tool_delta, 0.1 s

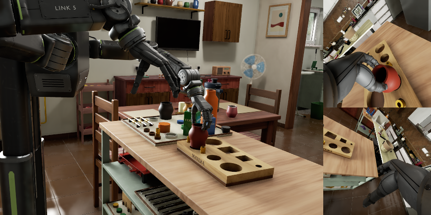R -12 108 666, 0 100 0, 100 0 -8, 81, tips 13 -10 103, 18 89 104, 3 90 105, -11 90 102, -24 88 86. L 158 298 1057, -2 100 0, -58 -1 81, 48, tips 13 -7 105, 20 -68 105, 5 -67 105, -9 -35 47, -18 -35 43. Base. Camera 426, 1 21 98, 100 -4 0

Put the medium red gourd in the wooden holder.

R500500500500500500500 L500500505500500500486t501479498i499512499m500510497r500500500l500500500
